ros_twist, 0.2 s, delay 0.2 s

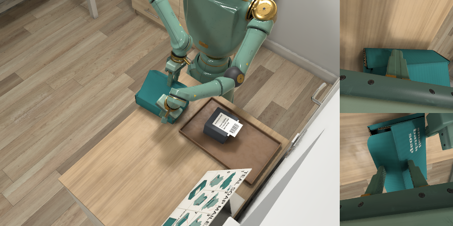R 498 67 949, 27 3 -96, 96 9 27, 46. L 623 108 855, 5 -37 -93, 8 -92 38, 0. Base. Camera 1219 616 2061, -43 -34 -84, -64 77 2

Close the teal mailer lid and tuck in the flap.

right_twist: {linear: {x: 0.028, y: -0.001, z: -0.041}, angular: {x: 0.00, y: 0.08, z: 0.00}}
right_gripper: {position: 0.046}
left_twist: {linear: {x: 0.012, y: -0.005, z: 0.003}, angular: {x: 0.00, y: 0.00, z: 0.00}}
left_gripper: {position: 0.000}
cmd_vel: {linear: {x: 0.000, y: 0.000}, angular: {z: 0.00}}
